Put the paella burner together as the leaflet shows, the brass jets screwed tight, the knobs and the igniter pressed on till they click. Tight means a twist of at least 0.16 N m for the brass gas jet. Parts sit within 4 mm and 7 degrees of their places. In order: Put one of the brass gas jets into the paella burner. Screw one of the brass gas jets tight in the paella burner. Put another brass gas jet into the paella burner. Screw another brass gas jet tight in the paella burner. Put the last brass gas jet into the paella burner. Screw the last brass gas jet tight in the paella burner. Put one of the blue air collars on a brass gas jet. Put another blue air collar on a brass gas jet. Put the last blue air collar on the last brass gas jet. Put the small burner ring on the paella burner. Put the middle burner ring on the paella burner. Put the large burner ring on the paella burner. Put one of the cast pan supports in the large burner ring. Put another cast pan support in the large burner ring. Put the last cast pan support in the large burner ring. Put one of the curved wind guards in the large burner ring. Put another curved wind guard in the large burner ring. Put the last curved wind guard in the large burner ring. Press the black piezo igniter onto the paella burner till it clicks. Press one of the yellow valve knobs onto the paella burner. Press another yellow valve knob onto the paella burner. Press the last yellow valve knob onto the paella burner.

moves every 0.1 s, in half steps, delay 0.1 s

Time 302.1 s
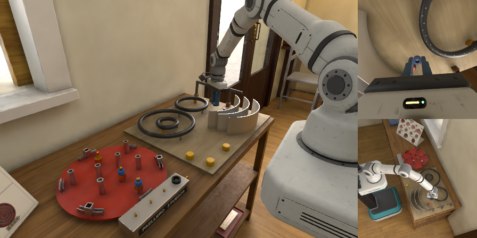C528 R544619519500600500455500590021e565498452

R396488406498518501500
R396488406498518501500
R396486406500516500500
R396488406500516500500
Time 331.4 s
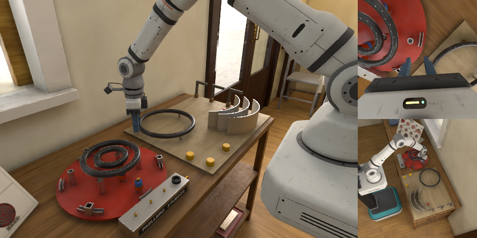C528 R459606436499600499501501600034e519483404

R486504596500594500500
R486504596500594500500
R488504595500596500500
R488502595502594499500
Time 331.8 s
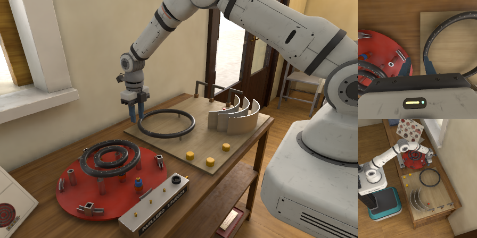C528 R456606456499600499564501577034e519493414

R489502592502590499500
R491504578500578500500
R492506562500562500500
R494516538500540500500
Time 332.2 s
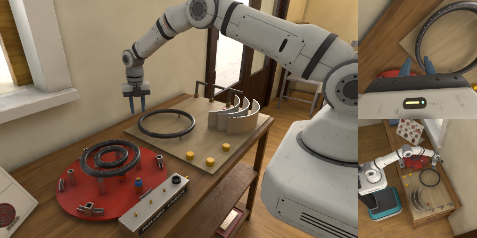C528 R454607475500600500597501524034e519506423

R496524520500520500500
R499520507501508502500
hold
hold
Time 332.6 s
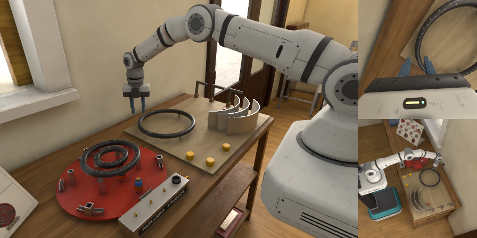C528 R453611480499600499600501504034e518514426

hold
hold
R500518500502500499500
R502540499502502499500
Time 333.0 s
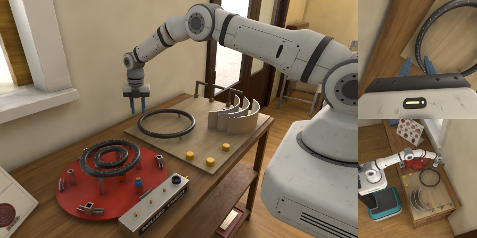C528 R453611480499600500600501504034e519513426

R502556499
R500556500502502499500
R500550500
R500544500
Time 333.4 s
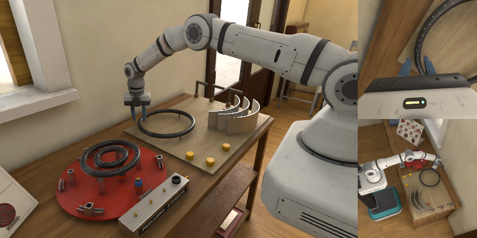C528 R453622480500600501600500503034e517520427

R500540500
R500532500
R500520500
R500506500
